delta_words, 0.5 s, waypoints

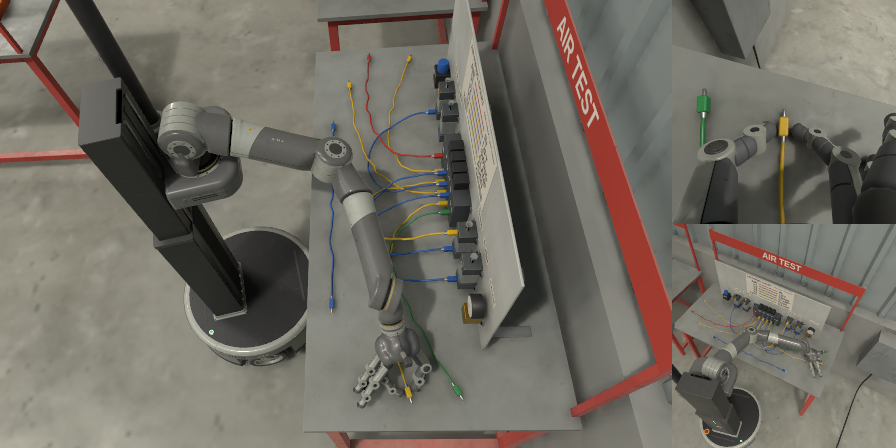R 72 1346 273, 17 75 -63, -97 0 -25, 20, tips 0 -23 175, 30 125 156, 0 21 178, -30 125 157. Base. Camera 1368, -7 87 49, 100 8 0

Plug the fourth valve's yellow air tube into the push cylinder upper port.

R left 1 down 4 tipaway 0 close 20t500507501i500500500m500489500r500501500 B500500500
